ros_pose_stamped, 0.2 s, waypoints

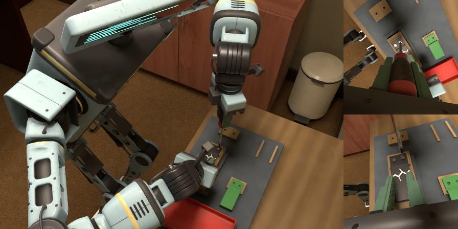R 464 -88 931, 1 79 -61, 100 -1 1, 20. L 475 -31 1066, 0 0 -100, 70 -72 0, 29. Base. Camera 652 -632 1821, -31 56 -77, 88 48 0
right_pose: {position: {x: 0.4641, y: -0.0881, z: 0.9314}, orientation: {x: -0.637, y: -0.633, z: -0.316, w: 0.307}}
right_gripper: {position: 0.0203}
left_pose: {position: {x: 0.4754, y: -0.0309, z: 1.0656}, orientation: {x: -0.926, y: -0.376, z: 0.000, w: 0.000}}
left_gripper: {position: 0.0288}
base: {forward: 0.0000, left: 0.0000, turn_left: 0.000}

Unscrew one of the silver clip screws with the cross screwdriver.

right_pose: {position: {x: 0.4646, y: -0.0838, z: 0.9370}, orientation: {x: -0.645, y: -0.642, z: -0.298, w: 0.288}}
left_pose: {position: {x: 0.4823, y: -0.0109, z: 1.0754}, orientation: {x: -0.948, y: -0.317, z: -0.006, w: -0.012}}
left_gripper: {position: 0.0000}
base: {forward: 0.0000, left: -0.0005, turn_left: 0.000}
